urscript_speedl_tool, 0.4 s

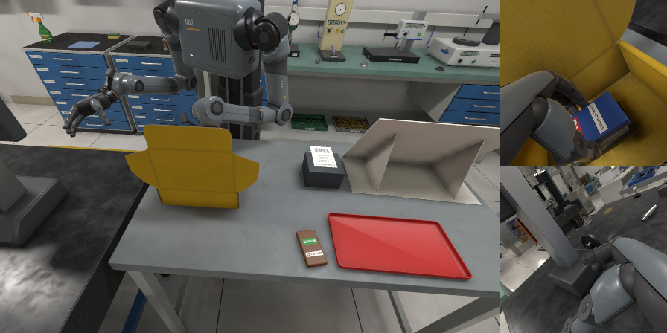R -529 424 667, 30 39 -87, -94 1 -33, 96, tips 17 -13 122, 29 104 124, 6 107 125, -18 107 122. L -139 530 535, -4 100 0, 6 0 100, 48, tips 17 -14 124, 26 -79 125, 6 -79 124, -15 -78 121. Base. Camera 584, 2 66 75, 100 -3 0

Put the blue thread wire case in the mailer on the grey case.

speedl(in_tool([0.000, 0.001, -0.001, 0.00, 0.00, 0.00]), a=5) # right
rq_move(0) # right
set_thumb([0.000, 0.000, 0.000]) # right
set_index([0.000, 0.000, 0.000]) # right
set_middle([0.000, 0.000, 0.000]) # right
set_ring([0.000, 0.000, 0.000]) # right
speedl(in_tool([0.002, 0.001, 0.013, 0.01, 0.00, 0.00]), a=5) # left
rq_move(163) # left
set_thumb([-0.006, 0.060, 0.013]) # left
set_index([0.003, -0.034, 0.005]) # left
set_middle([0.000, -0.021, 0.005]) # left
set_ring([0.000, -0.011, 0.001]) # left
set_base([0.000, 0.000, 0.000])
